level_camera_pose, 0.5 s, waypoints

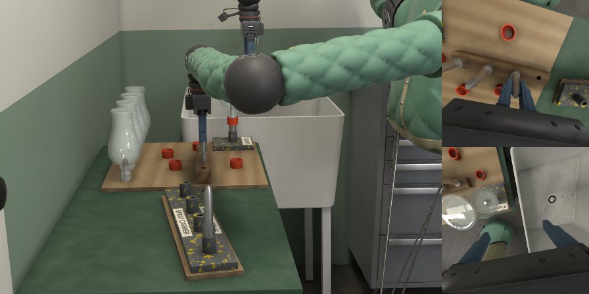R 88 272 2014, 0 100 0, -5 0 100, 110. L -55 436 1657, 0 100 0, 4 0 -100, 15. Base. Camera 553, 0 27 96, 100 1 0
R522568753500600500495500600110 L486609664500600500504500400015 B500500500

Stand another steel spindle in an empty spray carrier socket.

L486596663500600500504500400000
